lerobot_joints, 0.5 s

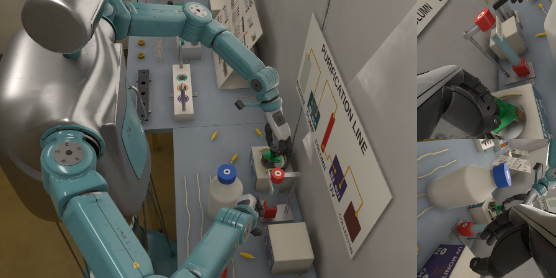R joints 78 64 -106 117 63 -23 -31, 427 -202 179, 47 -4 -88, 8 100 0, 35, tips 15 22 124, 21 72 125, 4 71 125. L joints 72 27 -91 76 83 -40 -14, 526 69 144, 0 1 -100, -51 86 1, 23, tips 14 -28 124, 21 -67 125, 4 -66 125. Torso joints 474. Base. Camera 252 -710 1146, 6 64 -77, 100 -8 1
{"right_j1.pos": 78.4, "right_j2.pos": 64.2, "right_j3.pos": -106.0, "right_j4.pos": 117.3, "right_j5.pos": 62.6, "right_j6.pos": -23.5, "right_j7.pos": -30.8, "right_grip.pos": 36, "right_thumb_x.pos": 15.2, "right_thumb_y.pos": 21.7, "right_thumb_z.pos": 124.1, "right_index_x.pos": 21.1, "right_index_y.pos": 72.0, "right_index_z.pos": 125.1, "right_middle_x.pos": 4.2, "right_middle_y.pos": 71.4, "right_middle_z.pos": 125.3, "left_j1.pos": 71.6, "left_j2.pos": 27.3, "left_j3.pos": -91.2, "left_j4.pos": 75.7, "left_j5.pos": 82.7, "left_j6.pos": -39.9, "left_j7.pos": -13.5, "left_grip.pos": 24, "left_thumb_x.pos": 14.3, "left_thumb_y.pos": -28.3, "left_thumb_z.pos": 123.7, "left_index_x.pos": 21.4, "left_index_y.pos": -66.7, "left_index_z.pos": 124.9, "left_middle_x.pos": 4.3, "left_middle_y.pos": -65.8, "left_middle_z.pos": 125.0, "t1.pos": 473.8, "forward.pos": 0.0, "left.pos": 0.0, "turn_left.pos": 0.0}

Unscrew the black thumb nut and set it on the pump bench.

{"right_j1.pos": 78.3, "right_j2.pos": 64.1, "right_j3.pos": -106.1, "right_j4.pos": 117.2, "right_j5.pos": 62.5, "right_j6.pos": -23.4, "right_j7.pos": -30.9, "right_grip.pos": 36, "right_thumb_x.pos": 15.3, "right_thumb_y.pos": 21.0, "right_thumb_z.pos": 124.3, "right_index_x.pos": 21.0, "right_index_y.pos": 71.1, "right_index_z.pos": 125.4, "right_middle_x.pos": 4.2, "right_middle_y.pos": 71.6, "right_middle_z.pos": 125.4, "left_j1.pos": 65.3, "left_j2.pos": 24.6, "left_j3.pos": -86.1, "left_j4.pos": 88.5, "left_j5.pos": 33.6, "left_j6.pos": -62.1, "left_j7.pos": 62.9, "left_grip.pos": 8, "left_thumb_x.pos": 16.5, "left_thumb_y.pos": -42.3, "left_thumb_z.pos": 120.9, "left_index_x.pos": 20.9, "left_index_y.pos": -56.7, "left_index_z.pos": 122.1, "left_middle_x.pos": 4.4, "left_middle_y.pos": -60.3, "left_middle_z.pos": 123.0, "t1.pos": 474.7, "forward.pos": 0.0, "left.pos": 0.0, "turn_left.pos": 0.0}
